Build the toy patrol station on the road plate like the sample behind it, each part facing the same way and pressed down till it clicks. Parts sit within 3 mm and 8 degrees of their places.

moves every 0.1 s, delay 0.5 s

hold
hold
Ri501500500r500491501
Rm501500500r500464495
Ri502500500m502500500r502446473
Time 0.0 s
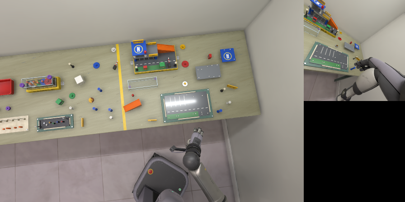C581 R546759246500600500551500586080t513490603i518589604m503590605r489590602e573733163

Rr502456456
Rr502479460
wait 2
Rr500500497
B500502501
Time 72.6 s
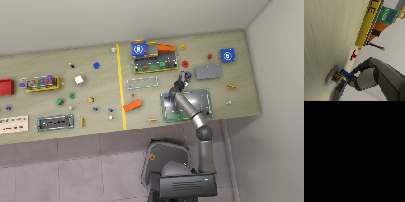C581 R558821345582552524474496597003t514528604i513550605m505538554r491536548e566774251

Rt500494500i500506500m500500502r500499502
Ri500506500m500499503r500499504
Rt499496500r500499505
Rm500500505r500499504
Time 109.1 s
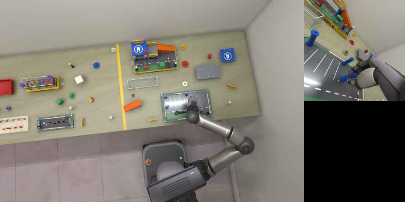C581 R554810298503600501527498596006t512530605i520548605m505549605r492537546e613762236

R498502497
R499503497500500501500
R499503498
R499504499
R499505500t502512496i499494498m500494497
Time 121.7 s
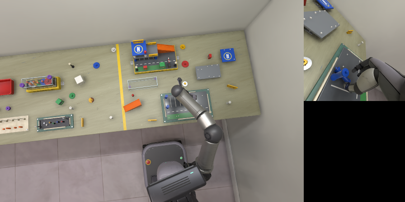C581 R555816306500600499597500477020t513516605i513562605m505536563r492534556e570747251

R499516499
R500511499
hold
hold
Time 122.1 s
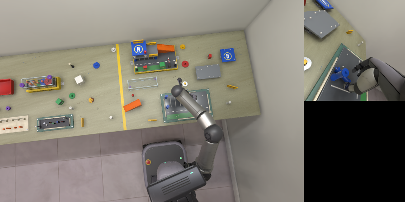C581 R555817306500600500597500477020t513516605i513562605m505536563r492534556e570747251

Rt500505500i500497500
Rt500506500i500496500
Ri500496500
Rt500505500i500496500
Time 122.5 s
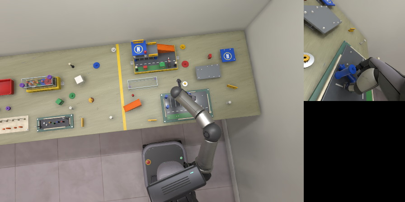C581 R555822306500600500597500477020t513516605i513562605m505536563r492534556e569749253

Rt500505500i500496500
Ri500496500
Rt500505500i500496500
Rt500505500i500496500
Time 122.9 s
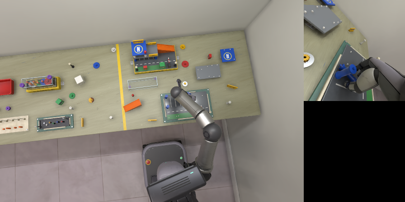C581 R555822306500600500597500477014t513521605i513559605m505536563r492534556e569749253

Rt500505500i500496500
Rt500505500i500495500
Rt500503499i500497499m500500499r500500499
Rt500505498i501494498m500500497r500500497
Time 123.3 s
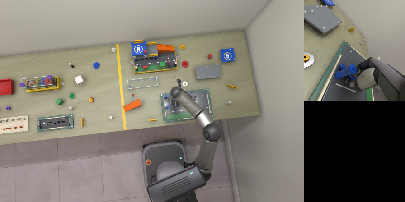C581 R555822306500600500597500477007t513526605i513555605m505536563r492534556e569749253

hold
Rt500508498i501493498m500500497
Rm500500497r500500498
Rt501508498r500500498
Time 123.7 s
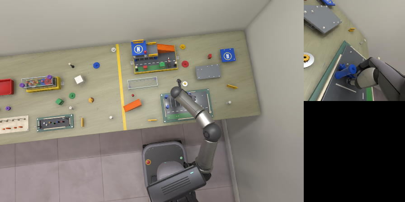C581 R555822306500600500597500477003t513529605i513552606m505536563r492534556e569749253

hold
Rm500500498r500501498
R499497499
R500488500
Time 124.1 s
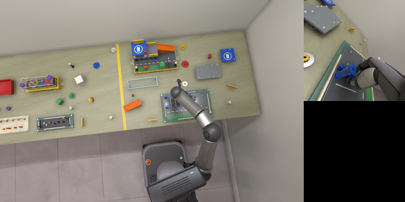C581 R555822306500600500597500477002t512529605i513552605m505537559r492534553e569749253

R504478501
R516469504e512493492
R531468508
R545474513
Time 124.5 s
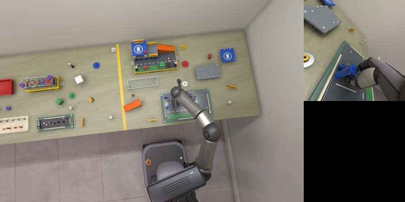C581 R555822306500600500597500477002t513530605i513552605m505537557r492534551e569749253

R553484515
R557493516e526506498
R558500516e526510501
R558505516e525513503
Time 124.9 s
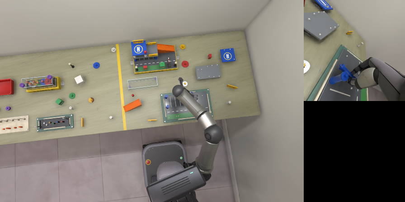C581 R558814307500600500597500477002t513530605i513552605m505537556r492535550e570747251

R557509517
R555514516
R550519514
R536522510
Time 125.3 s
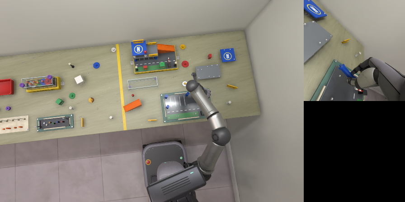C581 R577809312500600500597500477002t513530605i513552605m505537556r492535550e579747248

R523523506
R510519502
R503514500
R500509499e504505502
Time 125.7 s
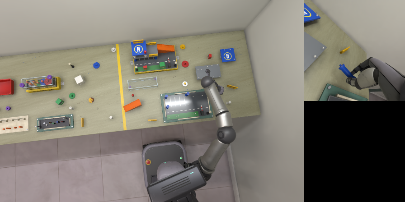C581 R600814319500600500597500477002t513530605i513552605m505537556r492535550e588754251

R499505499
hold
hold
hold
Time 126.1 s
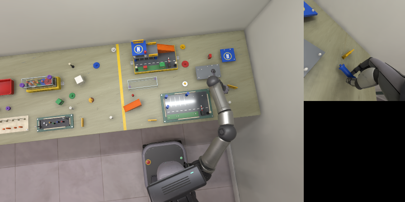C581 R606821320500600500597500477002t513530605i513552605m505537556r492535550e590757252

R499501500
R499503500
R499505499
R499505499
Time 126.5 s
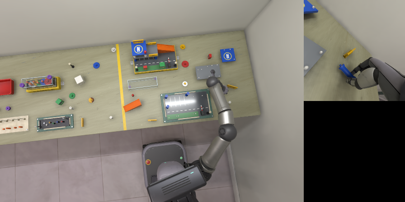C581 R606823320500600500597500477002t513530605i513552605m505537556r492535550e591758253

hold
hold
hold
hold
Rt500504499i500496499
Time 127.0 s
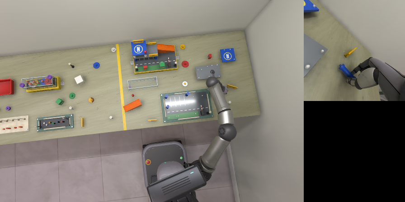C581 R606824320500600500597500477002t513530605i513552605m505537556r492535550e591759253

Rt501500500i500499500
Rt500498500i500501500
Rt500497500i500503500
Rt500496500i500504500
Rt500492500i500507500m500500502r500500501
Ri500504500m500501503r500499503
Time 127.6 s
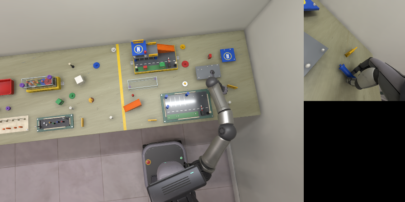C581 R606825320500600500597500477003t513529605i513552606m505537556r492535550e591759253

Rm500501503r500499504
Rm500501503r500499504
Rm500500502
R500493498
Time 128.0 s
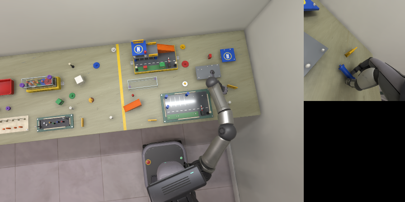C581 R606825320500600500597500477009t513525605i513557606m505537556r492535550e591759253

R502483497m500500501r500500501
R508471492m500500501
R517463484
R522462478e519483474
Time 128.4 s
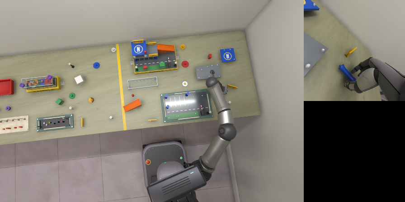C581 R606825320500600500597500477016t513520605i513559606m505537560r492534555e591759253

R522468477m500499501
R517478483
R509488491
hold
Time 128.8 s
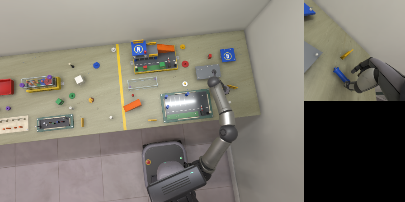C581 R608819319500600500597500477016t513520605i513559606m505537561r492534555e591757251

hold
hold
B504502500
B514508500
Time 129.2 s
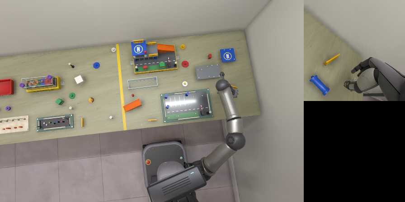C581 R616808312500600500597500478015t513520605i513559606m505536562r492534556e598751242

B528516500
R496500503 B539522500
B544525500
B543524500
B535520500
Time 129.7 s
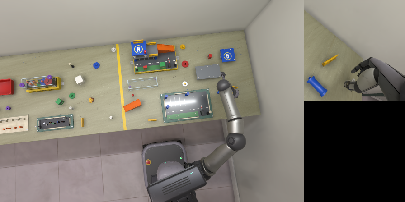C581 R616808312500600500597500477015t513520605i513559606m505536562r492534556e596751244

B522512500
B508504500
hold
hold
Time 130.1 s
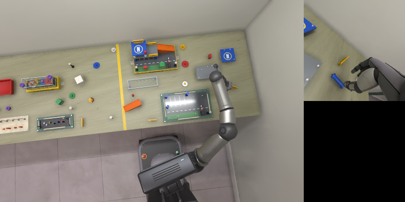C581 R603808329500600500597500477015t513520605i513559606m505536562r492534556e584751261

hold
hold
hold
hold
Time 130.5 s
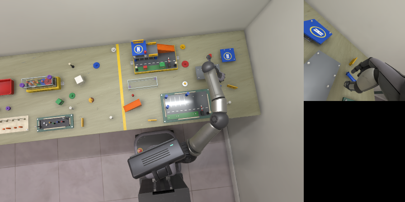C581 R598808336500600500597500477015t513520605i513559606m505536562r492534556e580751266

R503501496495500501500t500497500i500503500
R508504494488500503500
R513507490480500505500
R517510488475500506500
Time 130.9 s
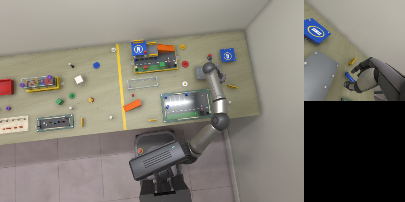C581 R598808336500600500597500477015t513520605i513559606m505536562r492534556e580751266

R518512487473500506500
R518513487474500506500
R514515489479500505500
R510517492485500503500
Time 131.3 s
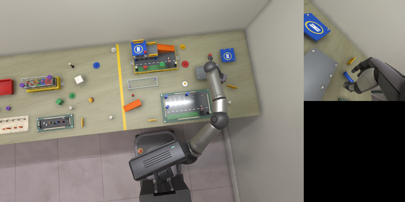C581 R600809334498600491597500477019t512517605i513561606m505536562r492534556e580752267

R505516495492500501500
R502512497
R500506498499500500500
hold
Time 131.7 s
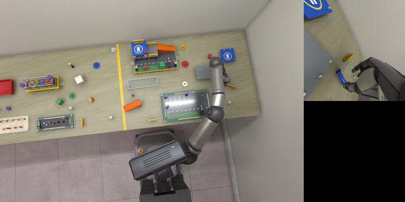C581 R606813329490591460597500477019t512517605i513562606m505536562r492534556e577760276

R499500499
hold
hold
R498502496
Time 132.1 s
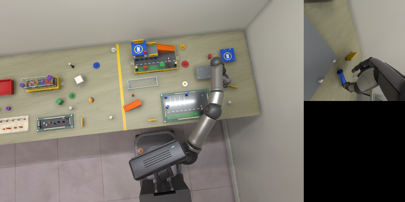C581 R608819327488586451597500477019t512517605i513562606m505536562r492534556e576766280

R497505493500501500500
R496510490500502500500
R497513491
R498514494
R499512497
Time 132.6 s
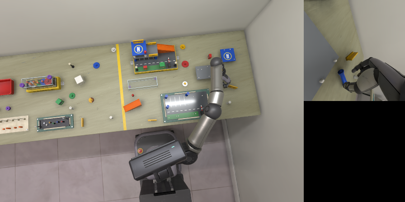C581 R608819327488586451597500477019t512517605i513562606m505536562r492534556e576767280

R499507499
R499503499
hold
Rt500507500i500495500
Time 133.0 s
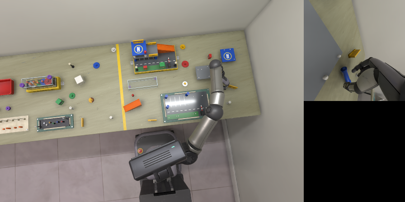C581 R607824324488586451597500475019t512517605i513562606m505536562r492534556e578766278

Ri500494500
Rt500507500
Rt500506500i500494500
Rt500506500i500494500
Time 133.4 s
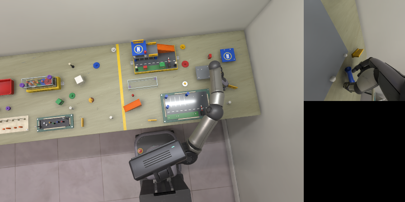C581 R607826324487586451597500475019t512517605i513562606m505536562r492534556e578766279

Rt500506500i500494500
Rt500506500i500494500
Rt500502499i500497499
Rt500506498i501493498m500500499r500500499
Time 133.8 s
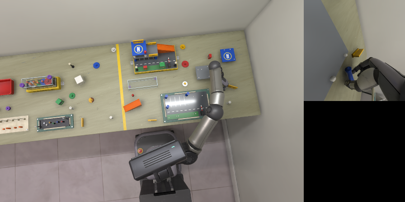C581 R607826324487586451597500475009t513524605i513556606m505536562r492534556e578766279

Rt501507497i501493497m500500497r500500497
Rt501509498i501492498
Rt501508498m500500497
Rm500500497r500500498
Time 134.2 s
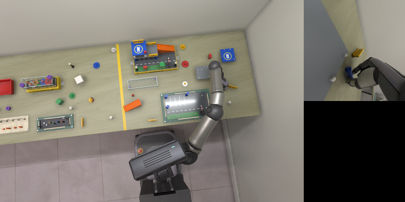C581 R607826324487586451597500475003t512528605i513552606m505536562r492534556e578766279

hold
hold
Rm500500498r500501498e493496502
Re484493505
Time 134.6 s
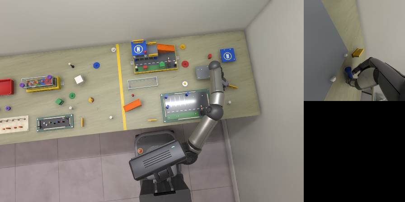C581 R607826324487586451597500475002t513529605i513551606m505536559r492534553e578766279

Re477491507
Re473492508
Re472494509
Re471497510
Re472500509
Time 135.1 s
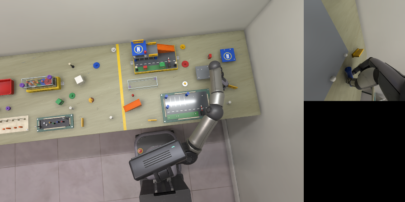C581 R607826324487586451597500475002t513529605i513551606m506537557r492534551e578766279

Re472504510
Re472507510
Re473509510
Re475511509
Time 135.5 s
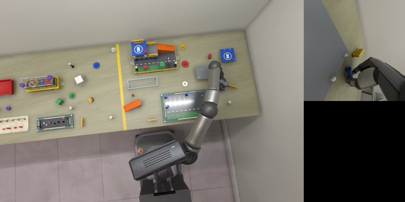C581 R607826324487586451597500475002t513529605i513551606m506537556r492535550e566763283

Re476514509
Re477517508
R498494500501500499500e482513507
R498483502502500499500e491501501
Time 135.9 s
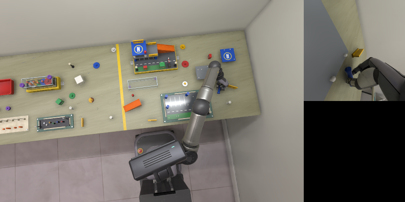C581 R607826324487586451597500475002t513529605i513551606m506537556r492535550e556765286

R498472507507500498500
R498465518516500496500
R498466527524500494500
R497474529530500493500
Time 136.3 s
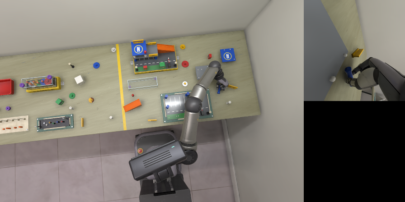C581 R607826324487586451597500475002t513529605i513551606m506537556r492535550e550769289

R497483526533500492500
R497489520534499492500
R498493513534499491500
R498495506533499492500
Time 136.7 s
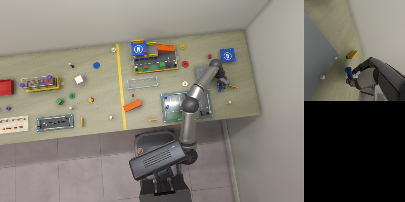C581 R607818327490590458597500475002t513529605i513551606m506537556r492535550e547766288

R498496499534500492500
R498496492534500492500
R499497486534500492500
R500498479533499492500
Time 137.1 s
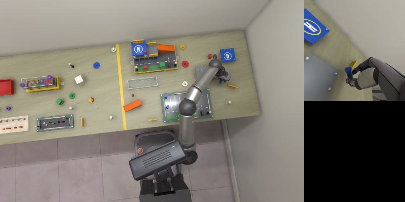C581 R607811339500600501597500476002t513529605i513551606m506537556r492535550e537756282

R501500472533499492500
R501504465533500492500
R501509462531500492500
R501516466525500494500
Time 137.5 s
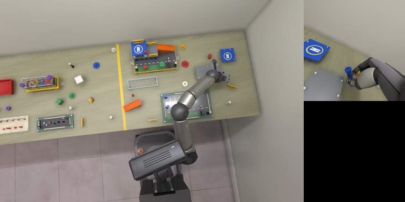C581 R606810340510591541597500476002t513529605i513551606m506537556r492535550e526750275

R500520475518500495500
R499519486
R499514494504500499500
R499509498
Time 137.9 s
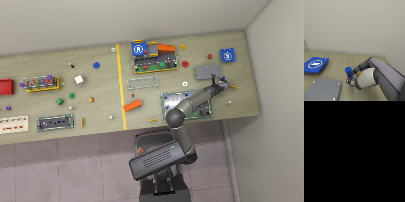C581 R607810333516569571597500477002t513529605i513551606m506537556r492535550e524745269

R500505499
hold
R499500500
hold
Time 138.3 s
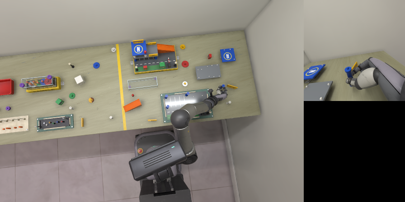C581 R607817323520548585597500477002t513529605i513551606m506537556r492535550e530744270

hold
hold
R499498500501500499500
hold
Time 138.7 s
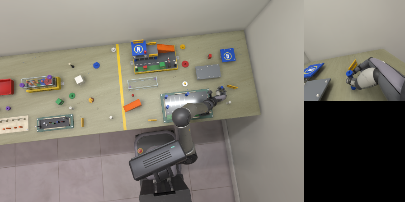C581 R607819323520547586597500477002t513529605i513551606m506537556r492535550e531744271

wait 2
Rt501504499i501496499
Rt500501500i500499500
Rt500498500i500502500
Rt500497500i500503500
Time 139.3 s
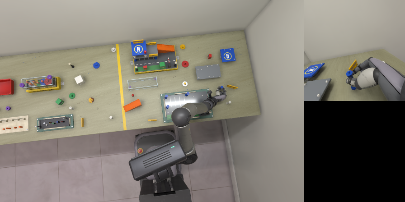C581 R607818323521547586597499477003t513529605i513551606m506537556r492535550e531744271

Rt500496500i499504500
Rt500493499i499507499m500500502r500500501
Rm500500504r500499503
Ri500503499r500499504
Rt500498500m500500504r500499504
Rm500500502r500500503
Rm500500502e510493496
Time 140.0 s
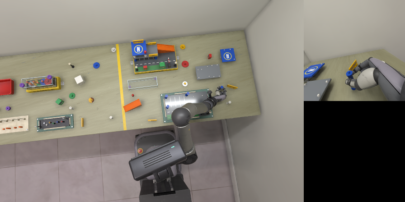C581 R607818323521547586597499477007t513526605i513554606m506537556r492535550e531744271

Rm500500502e522487491
R500499499e533482487
Re539482485
Re543484483
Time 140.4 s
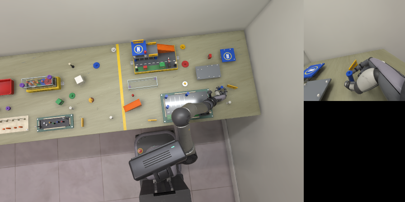C581 R607818323521547586597499477015t512520604i512559605m506536560r492533554e531744271

Re546487481
Re548490480
R499498500e547493479
R498489501e530492478
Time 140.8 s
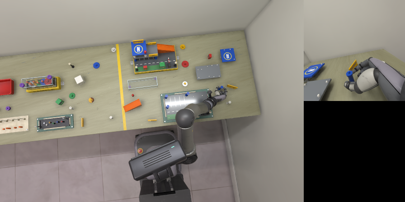C581 R607818323521547586597499477015t512520604i512559605m506536562r492534555e537741268

R496478503
R489468514
R483464525498499500500
R482471529489497502500
